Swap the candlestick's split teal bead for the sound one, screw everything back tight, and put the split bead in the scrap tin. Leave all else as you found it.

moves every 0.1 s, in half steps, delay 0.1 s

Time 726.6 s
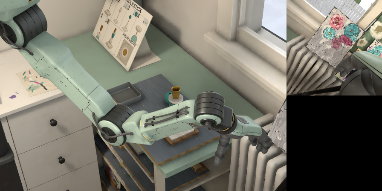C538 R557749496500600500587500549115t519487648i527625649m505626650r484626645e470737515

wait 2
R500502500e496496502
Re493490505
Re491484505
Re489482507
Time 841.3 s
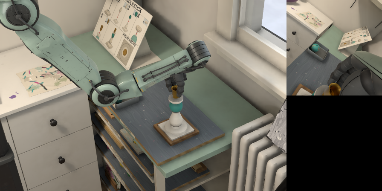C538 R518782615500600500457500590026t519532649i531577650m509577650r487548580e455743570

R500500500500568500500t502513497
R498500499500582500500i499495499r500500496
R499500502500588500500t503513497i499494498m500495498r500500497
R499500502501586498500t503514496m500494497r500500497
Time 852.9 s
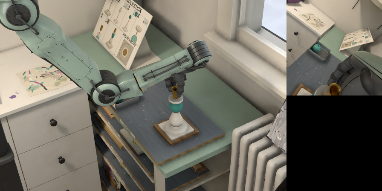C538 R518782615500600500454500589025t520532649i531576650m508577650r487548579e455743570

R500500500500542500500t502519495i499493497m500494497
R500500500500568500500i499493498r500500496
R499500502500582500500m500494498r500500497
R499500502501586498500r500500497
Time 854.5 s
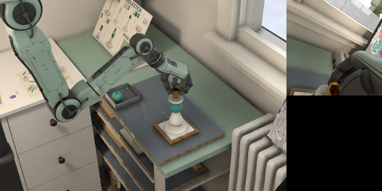C538 R518783615500600501600500499022t519535649i531576650m508577650r487551567e420757567

R500500500497572500500
R502500501499578502500
R500500500499582502500
R500500500499578502500
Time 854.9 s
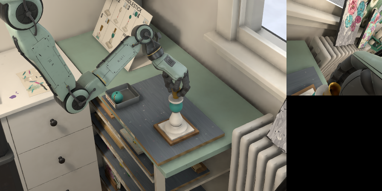C538 R518783615501600501584500445022t520535649i531576650m508577650r487551567e426754575

R500500500498568503500
R500500500498544503500
R500500500499518502500
hold
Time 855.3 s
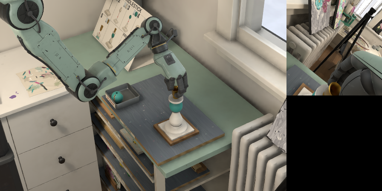C538 R518783615501600500555500416022t520535649i531576650m508577650r487551567e435750584

hold
R501500498499494502500t502511497i499494498m500496498
R500500500499484502500t500503500i500499500m500499500
R500500500500456500500t499500500i500501500m500501500
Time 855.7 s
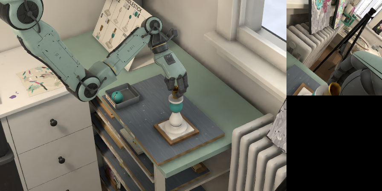C538 R518783615500600500556500417023t520535649i531577650m508576649r487551567e435749585

R500500500501430498500t499499500
R498500499501418498500i500501500m500501500
R498500499500418500500t500499500i500501500m500501500
R500500500500420500500t500497500i500504500m500504500
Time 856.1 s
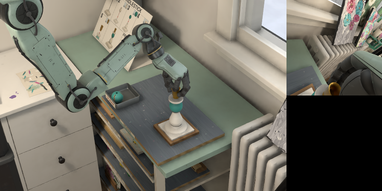C538 R518783615500600499590500456026t520533649i531578650m508578650r487551567e427754576

R502502501503426500500t500496500i500504500
R500500500503430500500m500502500r500500501
R500498500501430498500t500500499r500498506
R500500500501432498500i500500499
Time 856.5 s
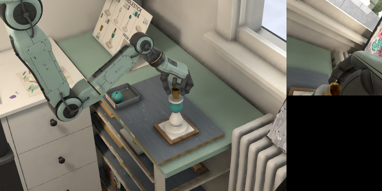C538 R518783615499600499600501504033t520529649i531582651m508582650r487551567e420757567

R500500500503434500500r500499506
R500500500503434500500i500499500r500499507
R500500500502432501500r500499506
R500500500502430501500
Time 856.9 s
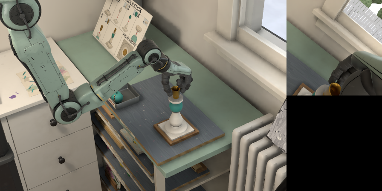C538 R518783615500600499582500558032t520530648i531582650m508582650r487549577e421757564

R500498500502430501500r500500502
R500500500502426501500
R502500501502422501500
R503500500502420501500
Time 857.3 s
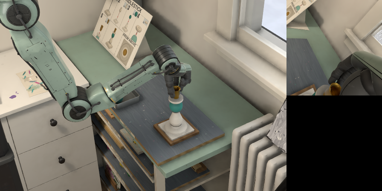C538 R518783615500600500539500592032t520530648i531582650m508582650r487548580e430755564

R501498498500414500500
R500498500499410502500
R500498500500418503500
R502498501500430503500
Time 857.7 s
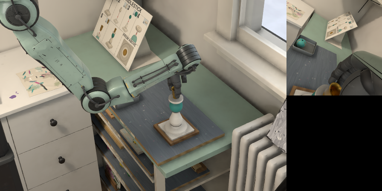C538 R518783615501600500483501599032t520530648i531582650m508582650r487548580e447748567

R499498502500456503500
hold
R498498499
hold
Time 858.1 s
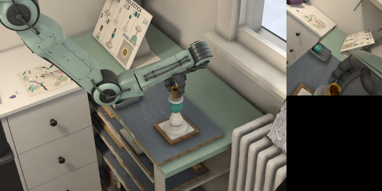C538 R518783615500600500451500587032t520530648i531582650m508582650r487548580e456743570

Ri500498500m500499500
Rt500504500i500494500m500495500
R502500501498502499500t500507500i500494500
R500500500498504499500t500509500i500494499m500495500
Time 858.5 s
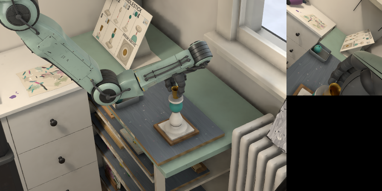C538 R518783615500600500451500587027t520532648i531578650m508579650r487548580e456743570

R499500502500504500500t500498500i500499499m500498500
R499500502500508500500t500504499i499496499m500497499r500500499
R500500500500518500500t501511497i499494499m500495498r500500496
R500500500500544500500t502517496i499492498m499494497
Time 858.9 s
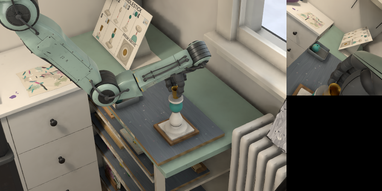C538 R518783615500600500456500590025t519532649i531576650m508577650r487548579e455743570

R500500500500568500500r500500496
R500500500501580498500t502515496m500494498r500500497
R500500500501586498500t502516496i498492498r500500497
R499500502500586500500m500493498r500500497
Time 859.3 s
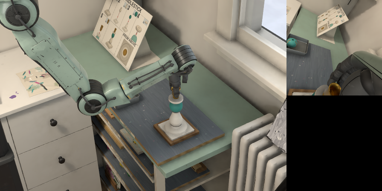C538 R518783615500600500507500600022t519534648i531575650m508576649r487549574e444750566

R499500502500580500500r500501497
R500502500500576497500t503516496r500501497
R500502500500572497500
R500500500498568499500r500501497
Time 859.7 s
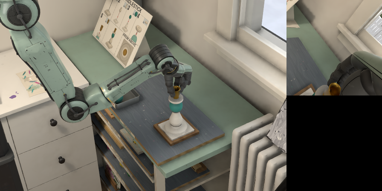C538 R518783615500600500563500578022t519534649i531575650m508576650r487549570e428755564

R500502500498566499500
R500502500498566499500
R500500500500566500500t503516496r500502499
R500502500500566500500
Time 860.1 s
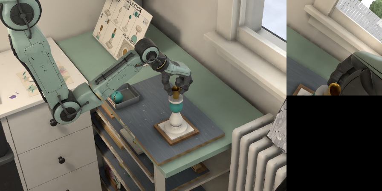C538 R518783615500600500590500543022t519534649i531575650m508576650r487550568e420757564

R500502500497566500500
R500502500497568500500
R500502500500570500500
R500502500500572500500
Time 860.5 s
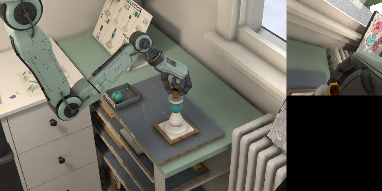C538 R518783615500600500599500486022t519534649i531575650m508576650r487552567e421757568

R500502500499578502500
R500502500499582502500
R500502500499578502500
R500500500499568502500
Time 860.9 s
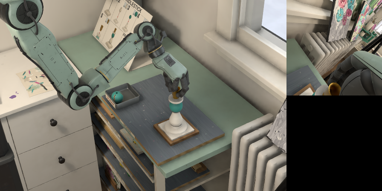C538 R518783615501600500574500433022t520534649i531575650m508576650r487552567e428753578

R500500500499544502500
hold
Rt502514497m500495498
Rt502511497i499493498m500496498
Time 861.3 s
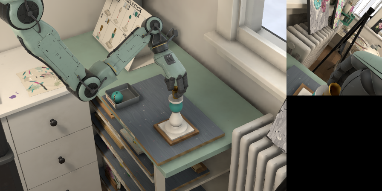C538 R518783615501600500554499416022t520534649i531575650m508576650r487552567e435749585

Rt502510497i499494498
R500500500500496500500t501505499i499497499m500498499
R500500500500492500500t499500500i499500500m500500501
R500500500502468501500t500499500i500501500
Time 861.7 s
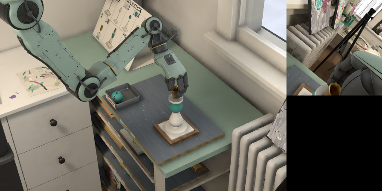C538 R518783615500600500555499417023t520533649i531576650m508576650r487552567e435749585

R500502500502436501500m500501500
R498502499500420500500t500499500i500501500m500501499
R497498500501420498500t500498500i500502500m500502499
R499498502501422498500t500496500i500504500m500504500
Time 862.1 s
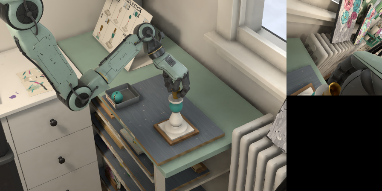C538 R518783615499600499587500452027t520532649i531578651m508578650r487552567e428754577

R502500501501424498500t500497500i500504500
R502500501501428498500t500499500i500502500r500500501
R500500500503432500500t500501500i500502500m500501500r500498505
R500500497503434500500t500502500i500500499r500499506
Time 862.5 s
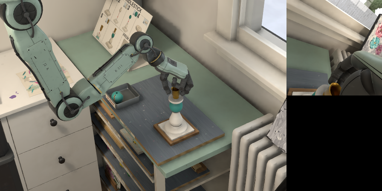C538 R518783615500600499600500499033t520529649i531582651m508581650r487552567e421757568

R501498498501434498500r500499506
R502498501501434498500r500499506
R502500501503434500500r500498505
R500500500502434501500r500498504
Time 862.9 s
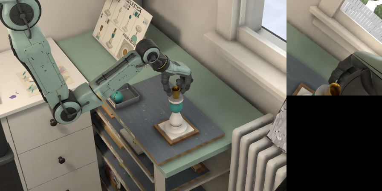C538 R518783615500600499584500554032t520530649i531582650m508582650r487550576e421757564

R501500498502432501500r500499503
R501500498502430501500
R502498501502426501500
R502498501502422501500
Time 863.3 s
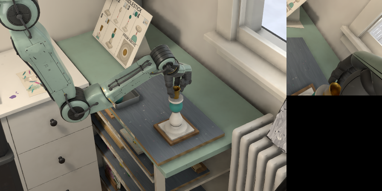C538 R518783615501600500552500585032t520531649i531582650m508582650r487548580e429755564

R503500500500418503500
R501500498499412502500
R500498500499412502500
R500498500500422503500
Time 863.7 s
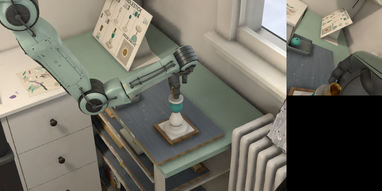C538 R518783615501600500483500599032t520531649i531582650m508582650r487548580e445749566

R500498500500442503500
R500498500499472502500
hold
hold
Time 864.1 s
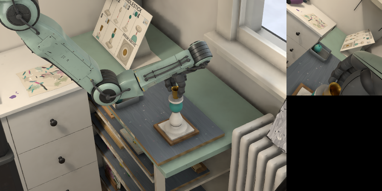C538 R518783615500600500450500587032t520531649i531582650m508582650r487548580e456743570

hold
R500500500500502500500t500503500i500498500m500497500
R502500501500504500500t500507500i500495500m500495500
R499500502t500505500i500492500m500495500
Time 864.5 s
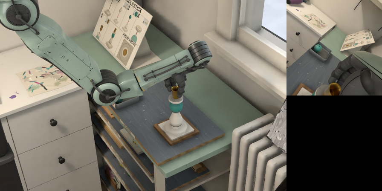C538 R518783615500600500451500587029t520532649i531581650m508580650r487548580e456743570

R497500500500504500500t500499500i500496500m500495500
R497500500500510500500i500501500m500495500
R500500500500520500500t500508498i499499499m500498499r500500499
R500500500500544500500t501515497i499496499m500497498r500500496
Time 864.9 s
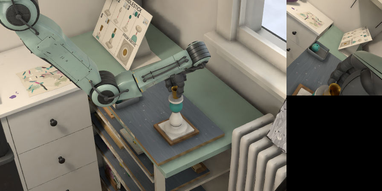C538 R518783615500600500457500590026t519531649i531577650m508575651r487548580e455744570

R500500500500570500500t502519496i499493499m500495497
R498500499500582500500t502515497i499495499m500495498r500500496
R497500500501586498500t503515496i499494498m500494497r500500497
R498500503501586498500t503515496i499493498m500493497r500500497
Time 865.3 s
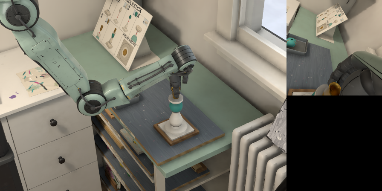C538 R518783615499600500508500600022t519535649i531577650m508577650r487549575e443750566

R498500503500580500500r500500497
R499500502500576500500r500501497
R499500502500574497500r500501497
R498500503500570497500
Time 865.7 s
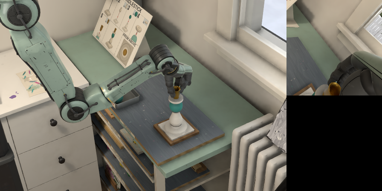C538 R518783615499600500564501577022t519535649i531576650m508576650r487549571e428755564

R498500503498566499500r500501497
R499500502498566499500
R500500503498566499500
R499500502498566499500t504515496r500502499
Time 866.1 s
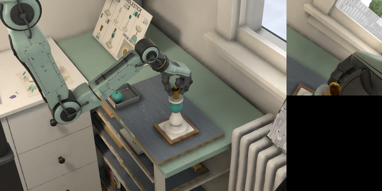C538 R518783615500600500593500536022t519535649i531576650m508576650r487550568e420757564

R499500502498566499500
R500500503500568500500
R500500503500572500500
R500500503497574500500
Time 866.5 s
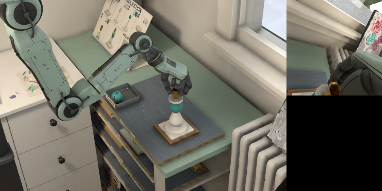C538 R518783615500600501600500492022t519535649i531577650m508576650r487552567e420757568

R500500503497578500500
R502500501499584502500
R502500501499578502500
R502500501497566500500
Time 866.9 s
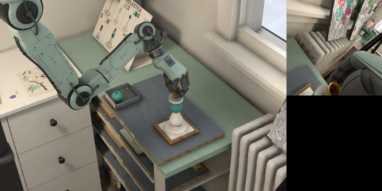C538 R518783615500600501573500432022t520535649i531576650m508576649r487552567e428753578

R502498501499542502500
R502498501499516502500
hold
hold
